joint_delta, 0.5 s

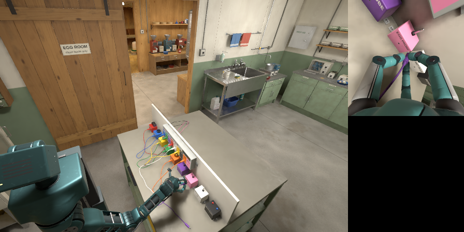R joints -90 28 95 32 -89 55, 26 602 943, 4 82 -57, 88 24 41, 9, tips 0 -12 151, 12 7 151, -11 6 152. Torso joints 644. Base. Camera 522 170 1943, -69 46 -56, 54 84 3

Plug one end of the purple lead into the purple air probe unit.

R496517529498467525497t500520488i475486482m527484479 B500500500
